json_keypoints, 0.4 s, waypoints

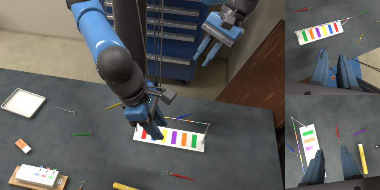R 635 -8 1020, 19 41 -89, 91 -42 0, 32. L 466 147 1086, 17 -47 -87, -74 -64 20, 20. Base. Camera 971 -100 1575, -63 9 -77, 15 99 0
{"right": {"points": [612.2, -57.0, 1127.2, 611.9, 3.2, 1020.2, 659.1, -18.6, 1020.4]}, "left": {"points": [445.4, 203.1, 1189.8, 451.2, 134.0, 1089.8, 481.2, 159.8, 1081.9]}, "base": [0.0, 0.0, 0.000]}

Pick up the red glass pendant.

{"right": {"points": [653.8, -20.8, 1125.7, 655.4, 47.9, 1023.9, 703.1, 27.2, 1024.0]}, "left": {"points": [434.8, 153.2, 1191.9, 426.8, 67.6, 1105.8, 458.0, 88.7, 1091.3]}, "base": [0.0, 0.1, 0.000]}
